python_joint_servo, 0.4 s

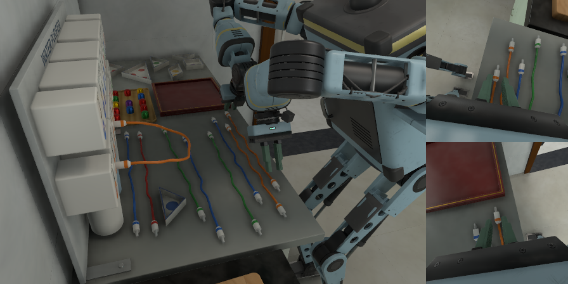R joints 129 42 -131 137 -106 94 4, 329 -306 852, 2 -54 -84, -100 -2 -1, 21. L joints 127 -4 -120 111 -78 89 19, 324 65 853, 0 54 -84, 100 1 1, 21. Torso joints 411. Base. Camera 685 698 1409, -23 -80 -56, -96 27 1
right.servo_j([2.252, 0.740, -2.285, 2.386, -1.856, 1.645, 0.070])
right.gripper.move(0.021)
left.servo_j([2.221, -0.062, -2.091, 1.929, -1.368, 1.552, 0.325])
left.gripper.move(0.021)
torso.move(0.411)
base.move(0.000, 0.000, 0.000)

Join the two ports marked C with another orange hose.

right.servo_j([2.160, 0.795, -2.278, 2.348, -1.951, 1.660, 0.034])
left.servo_j([2.183, -0.047, -2.149, 1.939, -1.427, 1.517, 0.346])
torso.move(0.410)
